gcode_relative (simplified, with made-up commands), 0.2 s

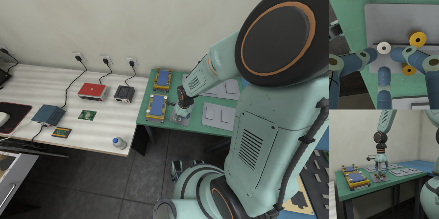R 336 108 875, 1 0 -100, 65 -76 0, 21, tips 0 -19 147, 16 9 146, -16 10 146. Base. Camera 39 210 1503, 49 0 -87, -1 -100 0

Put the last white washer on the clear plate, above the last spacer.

G91 G1 X-0.2 Y-0.3 Z-6.4 A0.0 B0.0 C0.0 S21.2
